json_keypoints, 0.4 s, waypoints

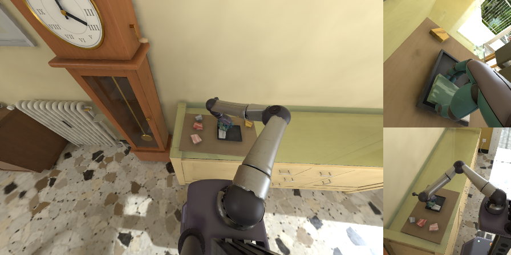R 582 -49 60, 0 1 -100, -12 -99 -1, 51, tips 15 14 124, 23 81 125, 6 80 125, -10 42 56, -22 42 51. Base. Camera 16 157 820, 58 3 -82, 5 -100 0
{"arm": {"points": [582.2, -50.3, 179.7, 586.5, -14.1, 59.9, 577.8, -84.9, 59.4], "thumb": [14.7, 13.8, 124.2], "index": [23.4, 80.6, 125.3], "middle": [6.5, 79.5, 125.0], "ring": [-10.4, 41.9, 56.3], "little": [-21.9, 41.8, 51.3]}, "base": [0.0, 0.0, 0.000]}

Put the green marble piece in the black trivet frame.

{"arm": {"points": [582.5, -49.9, 168.8, 585.9, -20.9, 49.0, 578.9, -77.3, 48.6], "thumb": [16.1, 28.3, 122.2], "index": [22.7, 72.8, 124.6], "middle": [6.3, 71.6, 123.3], "ring": [-10.6, 42.1, 56.1], "little": [-21.4, 41.8, 51.1]}, "base": [0.0, -0.1, 0.000]}
